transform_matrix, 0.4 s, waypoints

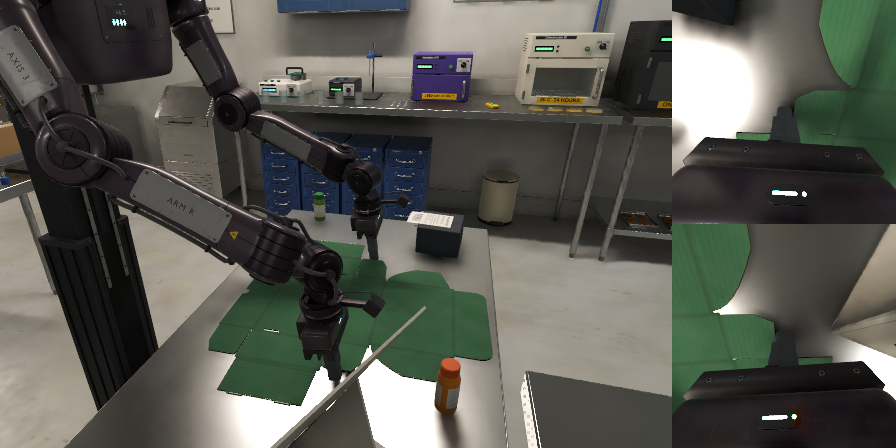R 567 -200 13, 13 1 -99, 2 -100 -1, 0. L 557 214 14, 14 -1 -99, 3 -100 1, 0. Base. Camera 718 -722 544, -24 87 -42, 96 26 -1
right matrix: 0.991 0.024 0.133 0.567 0.023 -1.000 0.009 -0.200 0.133 -0.006 -0.991 0.013; gripper: 0.000
left matrix: 0.990 0.027 0.139 0.557 0.029 -1.000 -0.008 0.214 0.139 0.012 -0.990 0.014; gripper: 0.000
base: 0.000 0.000 0.000

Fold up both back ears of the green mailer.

right matrix: 0.991 0.021 0.134 0.565 -0.001 -0.988 0.157 -0.178 0.136 -0.156 -0.978 0.043
left matrix: 0.989 0.023 0.145 0.555 0.046 -0.987 -0.154 0.191 0.140 0.159 -0.977 0.044
